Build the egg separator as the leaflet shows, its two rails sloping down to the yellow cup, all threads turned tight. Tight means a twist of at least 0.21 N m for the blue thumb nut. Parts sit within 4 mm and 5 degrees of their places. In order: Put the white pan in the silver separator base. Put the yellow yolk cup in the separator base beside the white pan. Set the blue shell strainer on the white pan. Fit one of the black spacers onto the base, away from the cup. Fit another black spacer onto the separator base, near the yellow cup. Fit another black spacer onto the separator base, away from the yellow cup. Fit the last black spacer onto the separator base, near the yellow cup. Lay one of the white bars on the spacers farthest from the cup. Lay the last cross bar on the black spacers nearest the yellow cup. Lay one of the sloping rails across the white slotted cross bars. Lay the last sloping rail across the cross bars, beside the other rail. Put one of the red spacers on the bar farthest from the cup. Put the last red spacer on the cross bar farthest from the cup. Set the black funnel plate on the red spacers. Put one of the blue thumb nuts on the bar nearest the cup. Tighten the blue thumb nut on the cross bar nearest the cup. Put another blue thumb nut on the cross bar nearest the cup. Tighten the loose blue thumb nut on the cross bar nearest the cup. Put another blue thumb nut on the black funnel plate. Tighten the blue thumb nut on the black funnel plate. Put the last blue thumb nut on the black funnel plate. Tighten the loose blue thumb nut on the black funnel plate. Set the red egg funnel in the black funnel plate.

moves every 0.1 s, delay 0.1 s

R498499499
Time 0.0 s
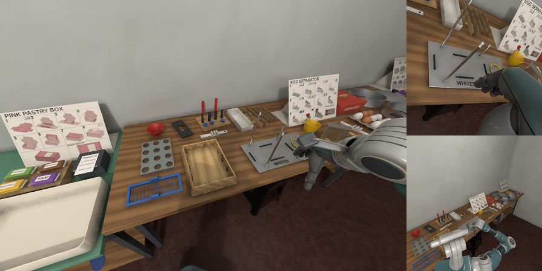C542 R571586308500600500528500596096t515488623i521606624m504606625r487607622l472604602e618576236 E516542

R498496499
R499490499e500491498
R499481500e501482498
R498475500e501477499
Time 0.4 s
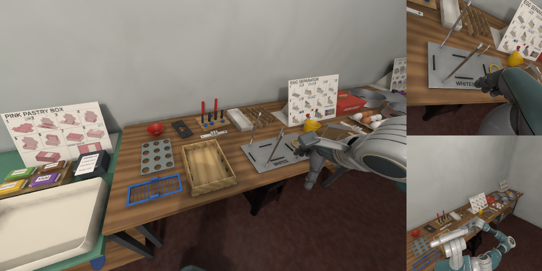C542 R571585308500600500528500596096t515488623i521606624m504606625r487607622l472604602e618577237 E516542

R498476499e500478499
R498480499e500480496
R499487499e501483493
hold
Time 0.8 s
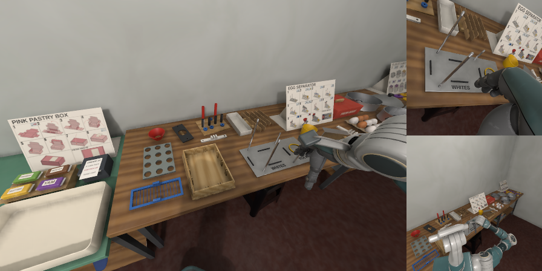C542 R571585308500600500528500596096t515488623i521606624m504606625r487607622l472604602e618577237 E516542

hold
hold
R498499500
hold
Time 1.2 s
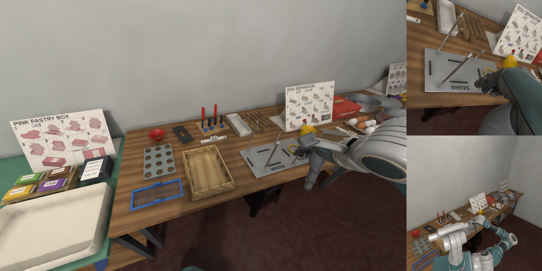C542 R571586308500600500528500596096t515488623i521606624m504606625r487607622l472604602e618576236 E516542

hold
R499499500
R499498502502499499500
R500496505504498498500
R501494508506497497500e502495493
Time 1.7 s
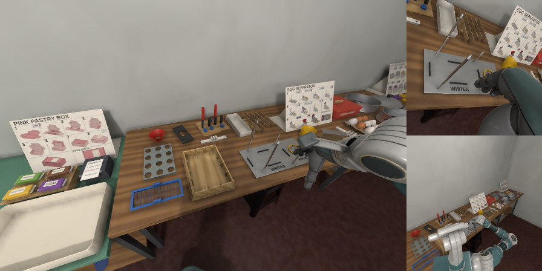C542 R571585309501600501527499596096t515488623i521606624m504606625r487607622l472604602e618576236 E516542

R502492511507497496500e503493493
R502490514510496495500e504492490
R503488516512494494500e503493489
R504486518513493492500e503494490
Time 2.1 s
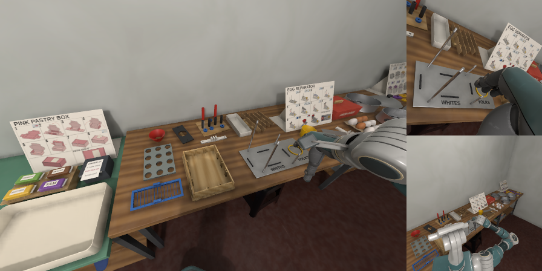C542 R572583315506599513522486597096t515488623i521606624m504606625r487607622l472604602e619574235 E516542

R505482519515492490500e503492489
R505479520517491488500e503490487
R505476520518490485500e504489485
R504474519519488483500e503489484
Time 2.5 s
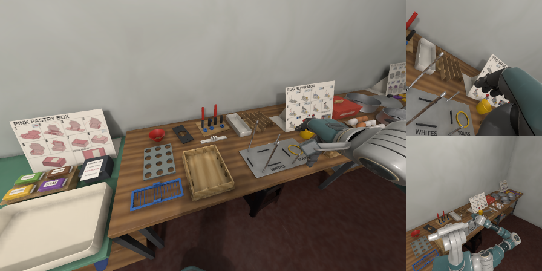C542 R575575324518592534506464593096t515488623i521606624m504606625r487607622l472604602e620571232 E516542

R503471518519487481500e504489482
R502469515520486478500e503487480
R500467512521486475500e503488479
R496467508521485472500e502487479
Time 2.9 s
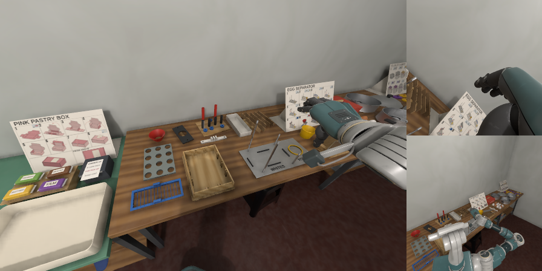C542 R577563332532572561477443579096t515488623i521606624m504606625r487607622l472604602e621567226 E516542

R493468505520484470500e502488478
R489470501519483467500e501488478
R486475496519482465500e500491476
R483480491518482463500e499490476
